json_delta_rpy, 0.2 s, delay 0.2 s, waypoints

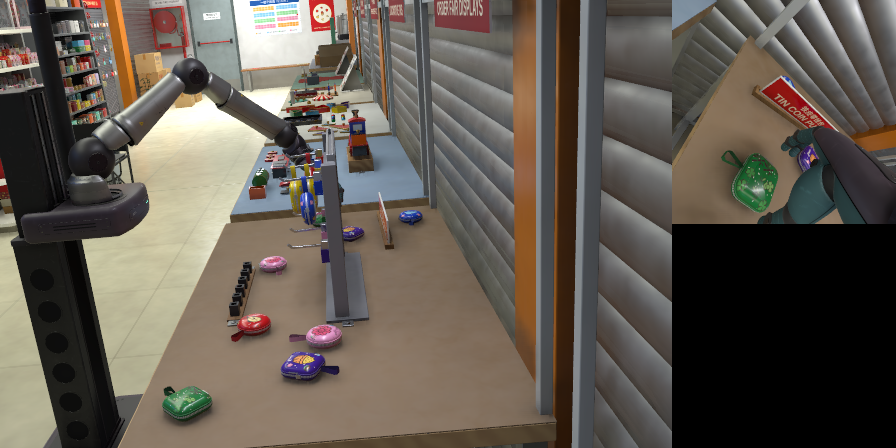R 640 251 70, -8 -25 -97, 95 -32 0, 84, tips 15 -3 124, 24 96 125, 7 96 125, -10 40 66, -22 39 60. Base. Camera 702 -1714 617, -1 95 -30, 100 -1 -9

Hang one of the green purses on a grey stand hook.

{"arm": {"position": {"x": 1.9, "y": -0.4, "z": -48.1}, "rotation": {"roll": 0.1, "pitch": 0.0, "yaw": 0.0}, "grip": 0.74, "thumb": {"thumb_x": 0.0, "thumb_y": 9.0, "thumb_z": 0.0}, "index": {"index_x": 0.0, "index_y": -9.0, "index_z": 0.0}, "middle": {"middle_x": 0.0, "middle_y": -9.0, "middle_z": 0.0}, "ring": {"ring_x": -0.1, "ring_y": 0.2, "ring_z": -0.8}, "little": {"little_x": 0.3, "little_y": 0.0, "little_z": 0.1}}, "base": {"forward": -0.1, "left": -0.3, "turn_left": 0.0}}
